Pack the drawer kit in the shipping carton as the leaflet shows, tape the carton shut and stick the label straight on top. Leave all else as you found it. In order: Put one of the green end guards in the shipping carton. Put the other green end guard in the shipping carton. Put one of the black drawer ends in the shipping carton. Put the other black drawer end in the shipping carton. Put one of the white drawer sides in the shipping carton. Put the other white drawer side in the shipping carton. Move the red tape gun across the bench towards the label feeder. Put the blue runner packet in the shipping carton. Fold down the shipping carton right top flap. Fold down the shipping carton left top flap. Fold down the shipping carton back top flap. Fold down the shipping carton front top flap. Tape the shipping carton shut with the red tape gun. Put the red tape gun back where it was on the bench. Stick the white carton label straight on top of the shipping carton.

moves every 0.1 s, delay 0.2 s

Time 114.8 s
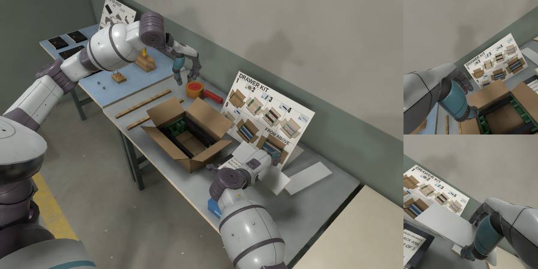C545 R553702410545581537565442550068t521510653i529598655m505599654e543672265 L484658485499600497423497436046t521475653i530409654m506409654e360652480

R456488540512499486500e491524552
R457487540511500486500e488522554
R457487540511500486500e486520555
R457486540511500486500e484517554
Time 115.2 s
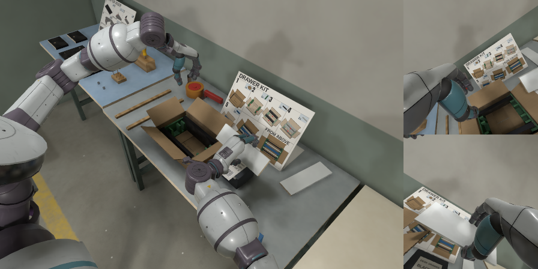C545 R537696427559565549551424539068t521510653i529598655m505599654e541681285 L484658485499600497423497436046t521475653i530409654m506409654e360652480

R457488539511499486500e482516554
R457487540512499486500e480513554
R458488539512499486500e478510553
R458486540512499486500e476506553
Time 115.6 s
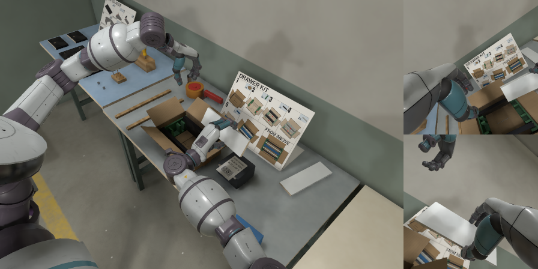C545 R520689443569544557535410527068t521510653i529598655m505599654e535688307 L484658485499600497423497436046t521475653i530409654m506409654e360652480

R459485540511500486500e474504552
R460485541511499486500e473501551
R462484539511499487500e473498548 L500500500
R468486533509499489500e476497540
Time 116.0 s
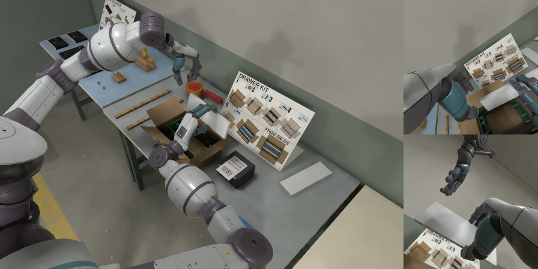C545 R504683460575521563516402513068t521510653i529598655m505599654e526692328 L484658485499600497423497436046t521475653i530409654m506409654e360652480

R476488526507500491500e480497530
R488493514504500495500e489497516
R496496505
R500500499500499500500
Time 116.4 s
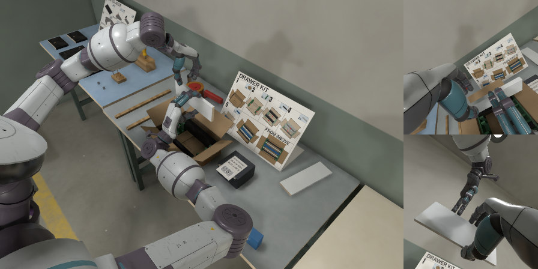C545 R491677474577500564500400500068t521510653i529598655m505599654e516691345 L484658486499600497423497436046t521475653i530409654m506409654e360652480

hold
hold
L496511505501501500500t500495500i500503500m500503500
L493521509502501501500t500494500i500504500m500504500
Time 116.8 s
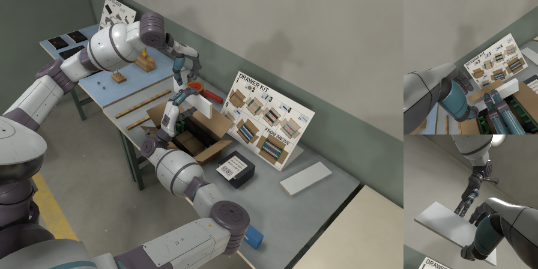C545 R490676475576498565498400499068t521510653i529598655m505599654e515690346 L485658485499600497423497436046t521475653i530409654m506409654e360652480

L493527508t500494500i500504500m500504500
L496522504501501501500t500495500i500504500m500504500
L498514501t500496500i500504500m500504500
Lt500496500i500504500m500504500
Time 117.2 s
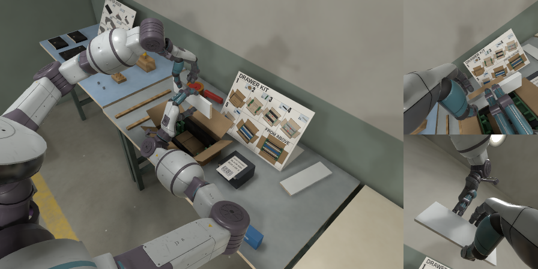C545 R490676475576498565498400499068t521510653i529598655m505599654e515690346 L483664488498600499423498437037t521470653i530412654m506413654e357654479

Lt500496500i500504500m500504500
R500499500 Lt500496500i500504500m500504500
Lt500495500i500504500m500504500
Lt500495500i500505500m500504500
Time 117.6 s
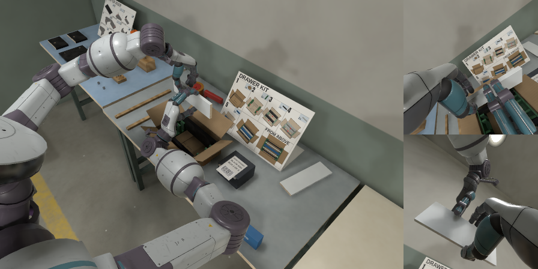C545 R490676475576498565498400499068t521510653i529598655m505599654e515690346 L482668488497600499422497437027t521465653i530417654m506417654e355656479

Lt500495500i500505500m500504500
Lt500495500i500505500m500504500
L500500500t500495500i500505500m500504500
Lt500495500i500505500m500504500
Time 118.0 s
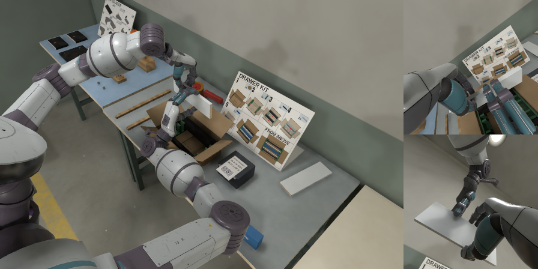C545 R490676475576498565498400499068t521510653i529598655m505599654e515690346 L482668488497600499422497437016t522459654i530423655m506423654e355656479

Lt500500499i500501500m500504501
Lt500498499i500502499m500499500
Lt501484495i500510497m500503498
Lt503470489i499518493m500507496
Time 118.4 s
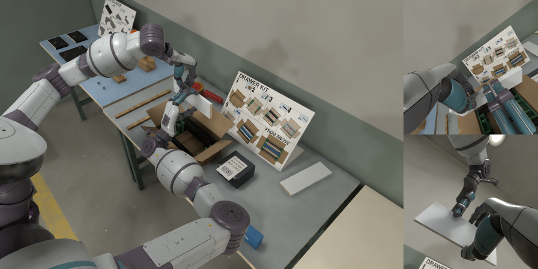C545 R490676475576498565498400499068t521510653i529598655m505599654e515690346 L482668488497600499422497437010t522456654i530427655m506427655e355656479

Lt504463483i499524489m501512494
hold
Rt501533495 L500500500
Li499524490
hold
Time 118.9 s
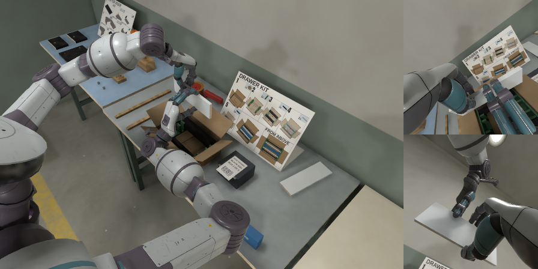C545 R490676475576498565498400499068t521510653i529598655m505599654e515690346 L482668488497600499422498437006t522453653i530428654m506427654e355656479

Rt501517499i500489499m500495499
Rt501500500i500499500m500499500
Ri500501500m500501500
Rt499500500
Rt499501500i500501500m500501500
Rt499500500i500501500m500502500
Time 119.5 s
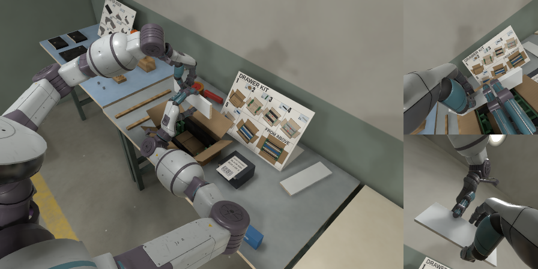C545 R490676475576498565499400499071t521508653i529599655m505599654e515690346 L482668488497600499422498437006t522453653i530427655m506427654e355656479

Rt500497500i500506500m500505500
Rt500494500i500510500m500510500
R500500500t501492500i500510500m501510500
Rt501496500
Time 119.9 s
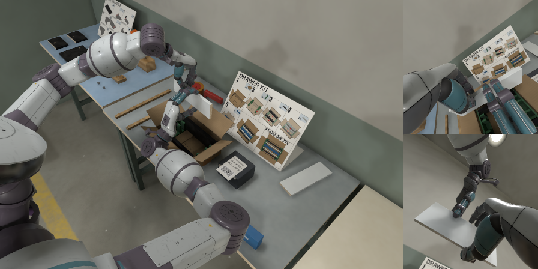C545 R490676475576498565498400499075t521506653i529602655m505602654e515690346 L482668488497600499422497437006t522453653i530427655m506427654e355656479

Rt501501500
Rt500503500m500501500
R500500492t500503500
R499501479
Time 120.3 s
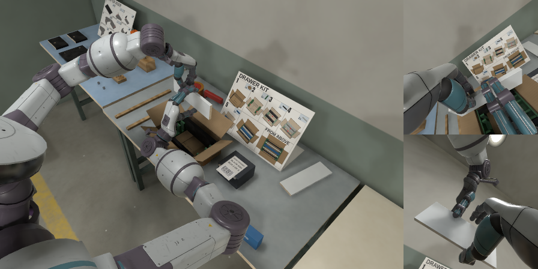C545 R490676475576498565498400499090t521501653i529612655m506612654e515690346 L482668488497600499422497437006t522453653i530427655m506427654e355656479

R504501464e518502475 L501507500
R514500454499500501500e525499463 L502520501e495505499
R513499452496498503500e528496458 L502537503501500501500
R498498455491495506500e524495461 L502549506502500502500
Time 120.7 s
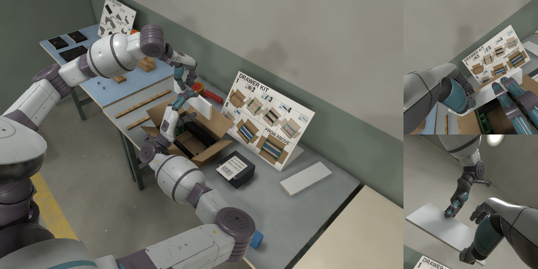C545 R490676465576498565498400499088t522503653i529612655m506612654e518691341 L482670488497600499422497437006t522453653i530427655m506427654e355656479

R484499463487493508500e518495469 L503557506t505466485i499525489
R483499471485493509500e515494474 L503557507501500501500
R494503478485493509500e515491473 L502551506502500501500
R509510483484492509500e518488468 L502544503502500502500
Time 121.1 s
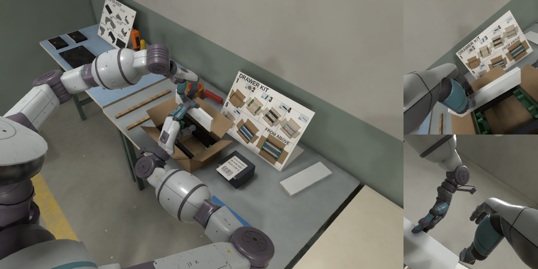C545 R489676449571514569507401513088t522503653i529612655m506612654e528689326 L484689491495600501422497437005t521453653i526427654m506427653e353662478

R524513488484492509500e521483461 L502534501503500502500
R534517491484492510500e522479457 L502529499t506465484i505526489m500510496
R539518493485492510500e521475455 L501520499502500501500
R540519494485492510500e519473455 L499510499
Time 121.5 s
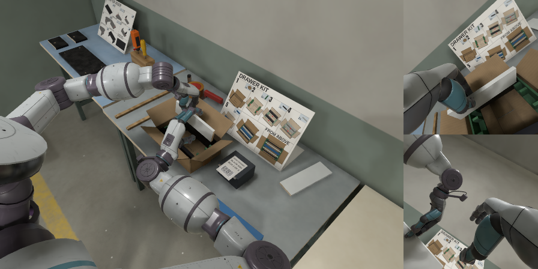C545 R493681443560538570517408535088t522503653i529612655m506612654e535685313 L484707492492600504422496437005t521453653i524427654m506428653e353668477

R539519495484492510500e517471457 L499502500
R540518494484492510500e514469460
R540519494484492510500e513468463
R541519495484491510500e511467467
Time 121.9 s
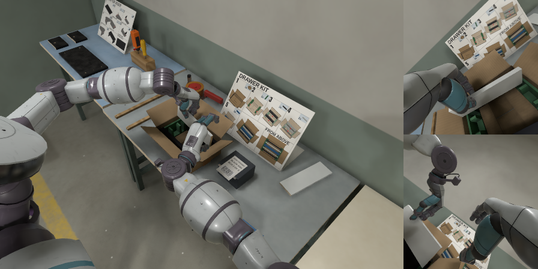C545 R508690440546560566524420556088t521503653i529612655m506612654e542675296 L484710492492600505423497437006t522453653i530428655m506427654e352670476

R541520495484491511500e508466473
R541519495484492511500e507463478
R542519495484491510500e505461485 Lt503465484i499524489
R542520496484490508500e504459492
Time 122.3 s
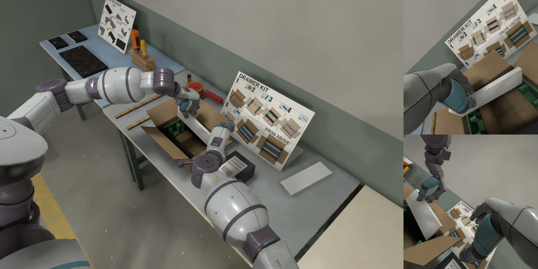C545 R523699437530578555526438574088t521503653i529612655m506612654e546662283 L484710492492600505423497437006t522453653i530428655m506427654e352670477

R543519496486489507500e503453498
R541520496487488506500
R537519495488489505500
R529513497491491503500
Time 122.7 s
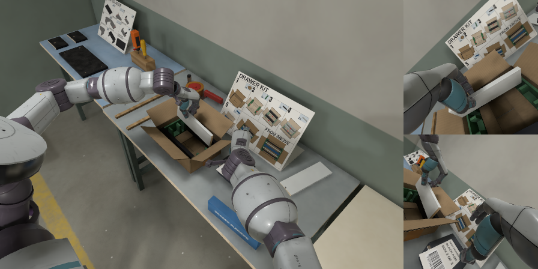C545 R538708435514590541520457588088t521503653i529612655m506612654e548646279 L484710492492600505423497437006t522453653i529428655m506427654e352670476

R521509498494493501500
R516509498495494501500
R514509498495494501500
R516508499495494501500
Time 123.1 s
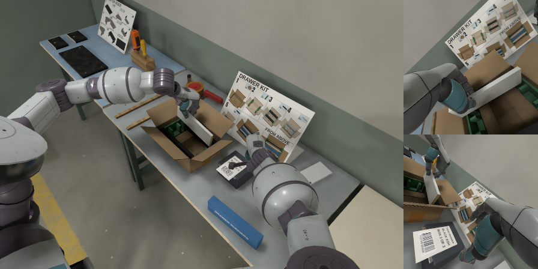C545 R549713433506595532510467594088t521503653i529612655m506612654e547628285 L484710492492599505423497437006t522453653i529428655m506427654e352670477

R517505500496495500500e480448543
R514503500497496499500e484467533
R510508497496495500500e491486520
R510507497497495500500e497498510
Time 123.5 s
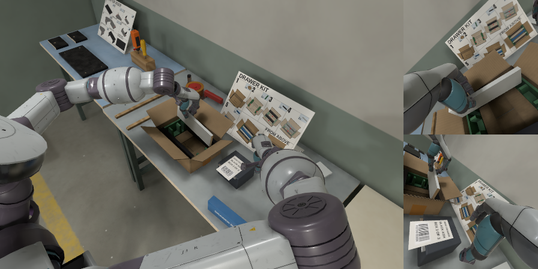C545 R555716433503596528503472596088t521503653i529612655m506612654e541607300 L484710492492600505423497437006t522453653i529428655m506427654e352670476

R511506497496496500500e501505502
R510507497496496500500
R510507498497496500500
R514508499497493500500e499506511 Lt502466485i500525489
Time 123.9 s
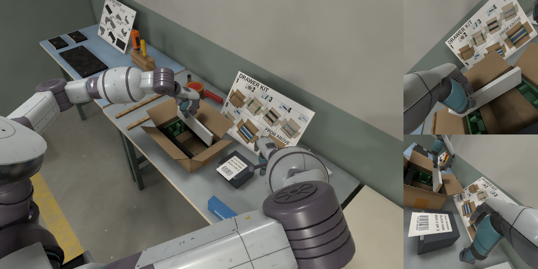C545 R559719431502597524497476597088t521503653i529612655m506612654e540605305 L484710492492600505423497437006t522453653i529428655m506427654e352670476

R525514498495488499500e501517517
R534520496493484499500e502527523
R539523495492482499500e502537523 Li505527488e500502500
R538524495491482499500e502546523
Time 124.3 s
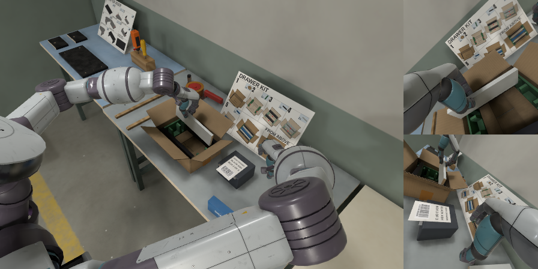C545 R566723430500598518484482597088t521503653i529612655m506612654e540609309 L484710492492600505423497437005t520454653i524428654m506428654e352670476

R539520496492482498500e500551525
R534520496492484499500e496555528
R527518496493487499500e494550528
R519511498495491499500e492535522
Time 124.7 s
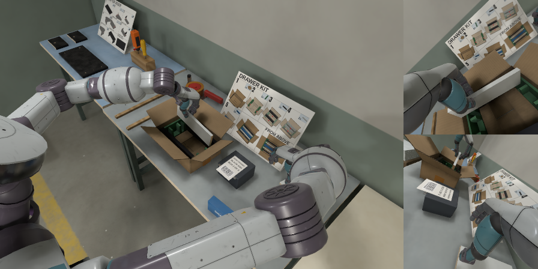C545 R582732427498600507460493591088t521503653i529612655m506612654e540626319 L484710492492599505423497437006t520454653i526428654m506428654e352670476

R509505499
hold
hold
hold
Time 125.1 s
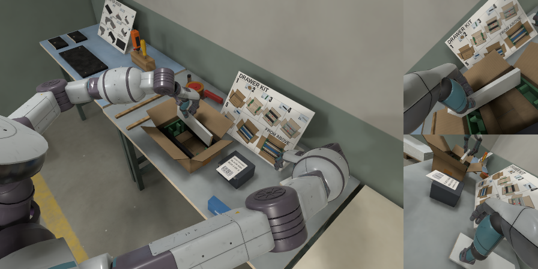C545 R588736426498600501450499587088t521503653i529612655m506612654e538642327 L484710492492599505423497437006t520454653i526428654m506428654e352671476

L500501500499501499500
L500502500
L500504500499501498500
L500505499499501498500
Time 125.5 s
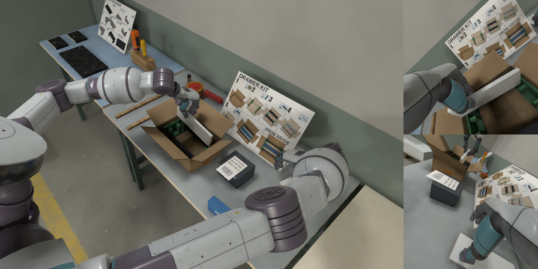C545 R588736426498600501450499587088t521503653i529612655m506612654e538641327 L484711492492600505422497438006t520454653i526428654m506428654e352671476

L500509499
L501511498
L503509496
L505504495499500499500
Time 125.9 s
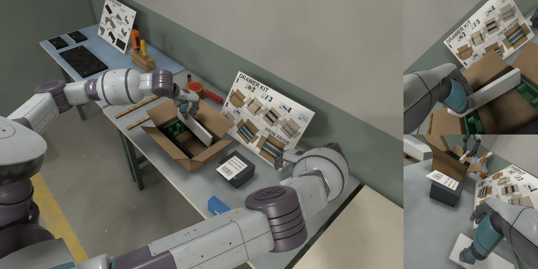C545 R588736426498600501450499587088t521503653i529612655m506612654e538641327 L484713491494600504421498438006t520454653i526428654m506428654e351672476

L504501496
L500502499498500499500
L499503500
L499503501498500498500
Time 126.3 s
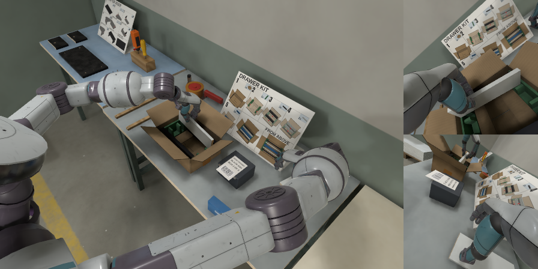C545 R588736426498600501450499587088t521503653i529612655m506612654e538641327 L486715490495600503421498438006t520454653i526428654m506428654e352673476

L499503501
L499503501498500498500
L499503501
L499503502498500499500
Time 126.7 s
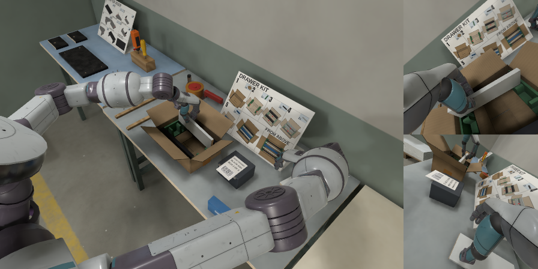C545 R588736426498600501450499587088t521503653i529612655m506612654e538641327 L485717490496600501421498438006t520454653i526428654m506428654e350674475

L499503501498500499500
L499502501498500498500
L498502501
L498502501499500498500
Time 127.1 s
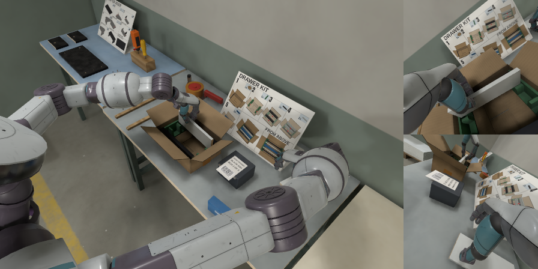C545 R588736426498600501450499587088t521503653i529612655m506612654e538641327 L485718491498600498421497438006t520454653i526428654m506428654e349674475

L499502501498500499500
L499502502498500499500
L499502502498500499500
L498503501499500498500
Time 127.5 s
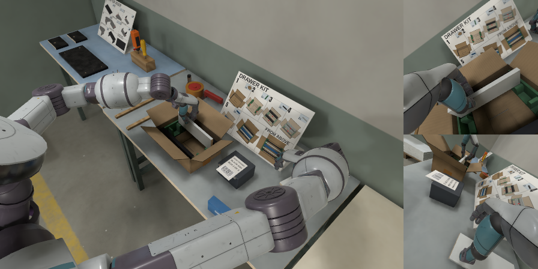C545 R588736426498600501450499587088t521503653i529612655m506612654e538641327 L484719491500600497421498438006t520454653i526428654m506428654e347675475

L499504501
L498506501499500499500
L499508502e497499500
L499510501
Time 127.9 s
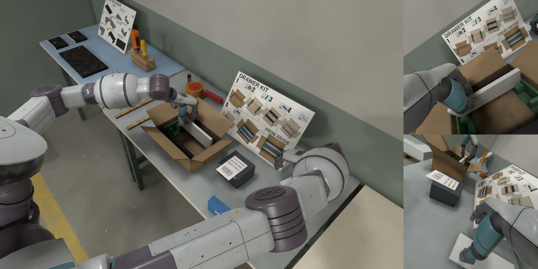C545 R588736426498600501450499587088t521503653i529612655m506612654e538641327 L484721492502600495421498438006t520454653i526428654m506428654e346675475

L499507501
L499503500
hold
hold
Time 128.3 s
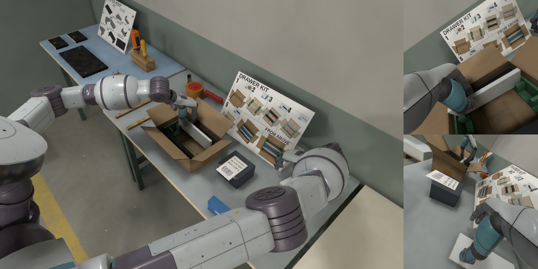C545 R588736426498600501450499587088t521503653i529612655m506612654e538641327 L484724492502600494421498438006t520454653i526428654m506428654e345676474

hold
L500501500
L500503500
L500505500
L500505500
L500505500
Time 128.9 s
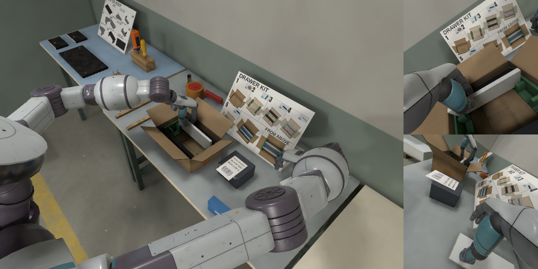C545 R588736426498600501450499587088t521503653i529612655m506612654e538641327 L484724492502600494421498438006t520454653i526428654m506428654e345676474

L500505500
L500505500
hold
hold
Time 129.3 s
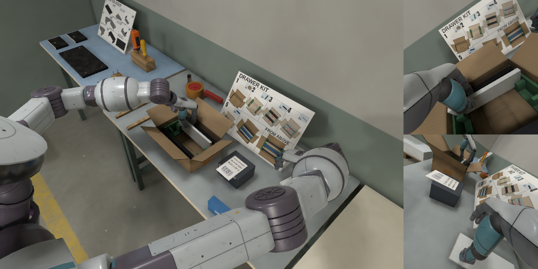C545 R588736426498600501450499587088t521503653i529612655m506612654e538641327 L484727492502600494421498438006t520454653i526428654m506428654e345677474

hold
L500500500t503474490i503522491m500508496
L500499500t501491497i501507498m500503499
L500498500t499500500i499500500m500499500
Lt499500500i498499500
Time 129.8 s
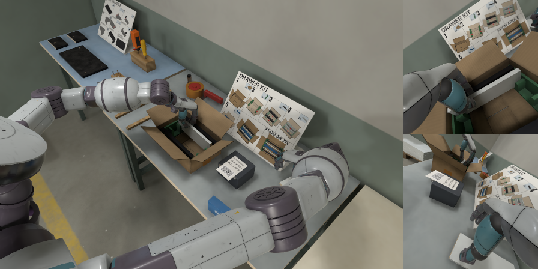C545 R588736426498600501450499587088t521503653i529612655m506612654e538641327 L484727492502600494421498438006t520454653i528428654m506428654e345677474

L500498500t499500500i499499500m500499500
L499497500t500500499i499499499m500499500
L499493499t500502499i499497499m500497500
L497488498t501507500i501493500m500493500
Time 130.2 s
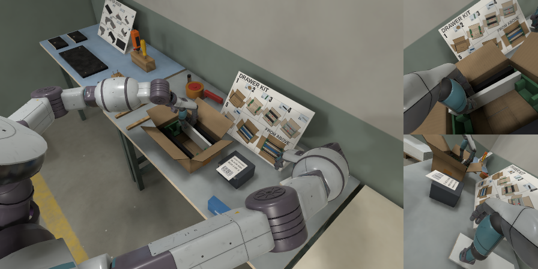C545 R588736426498600501450499587088t521503653i529612655m506612654e538641327 L484727492502600494421498438010t520457654i527426655m506426654e345677474

L495476496t501510500i502491500m500490500
L493464495t501512500i503489500m500489500
L490453495t501512500i502489500m500489500e494480504
L487449496500499501500t500510500i501491500m500491500e493477505
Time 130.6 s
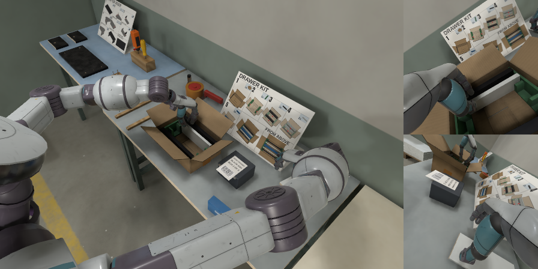C545 R588736426498600501450499587088t521503653i529612655m506612654e538641327 L482722492502600494421498438022t521462653i527420654m506420654e344675474

L486447496t500506500i501496500m500495500e494476505
L486447496500499502500m500499500
L487446497
L487446496500499501500
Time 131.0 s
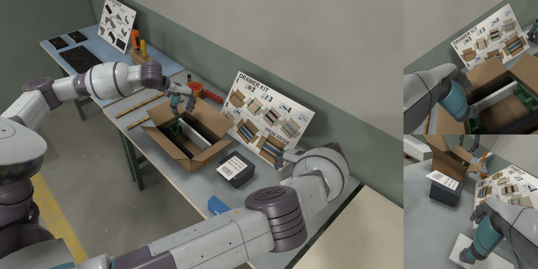C545 R588736426498600501450499587088t521503653i529612655m506612654e538641327 L478702490502600495422498438046t521475653i530409654m506408654e341667476

L486447496500499501500
L485446496500499502500
L486446496500499502500e502478503
L487446496e503477503
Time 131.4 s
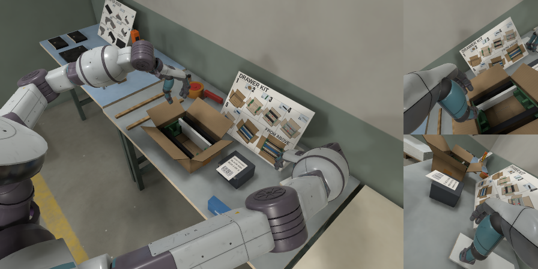C545 R588736426498600501450499587088t521503653i529612655m506612654e538641327 L472681489501600495423498437047t521475653i530409654m506408654e340660477

L487446496500499501500e504478503
L486449496e506481502
L489456497501499501500e506483502
L492467497
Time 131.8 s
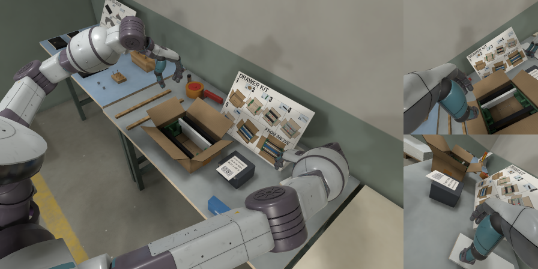C545 R588736426498600501450499587088t521503653i529612655m506612654e538641327 L466660487499600496423497436047t521475653i530409654m506408654e340651478

L495484498
hold
L500499501
hold
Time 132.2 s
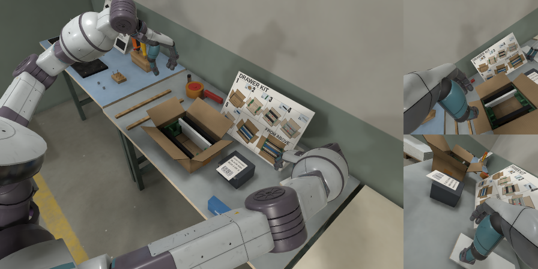C545 R588736426498600501450499587088t521503653i529612655m506612654e538641327 L462646486499600497424497435047t521475653i530409654m506408654e342646479

hold
B501498499
B503491498
B506483496
